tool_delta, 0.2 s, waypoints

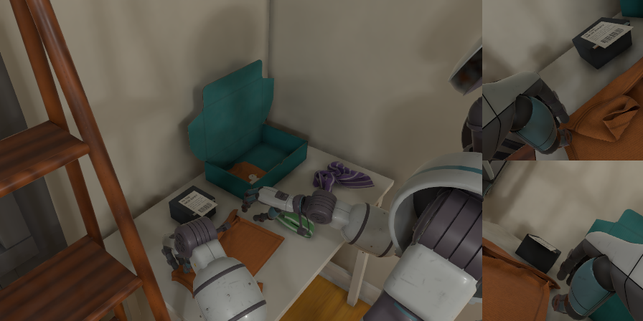R 24 952 1020, -55 78 29, -69 -62 37, 27, tips 21 34 153, 30 82 154, 6 82 154. L -187 948 794, 0 100 1, 70 1 -71, 12, tips 22 -41 153, 30 -74 154, 6 -74 154. Base. Camera 999, -1 58 81, 100 1 0

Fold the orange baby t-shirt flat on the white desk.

R508488467522500500509t500496500i500503500m500505500 L510519475500500500507t500504500i500496500m500496500 B501499500
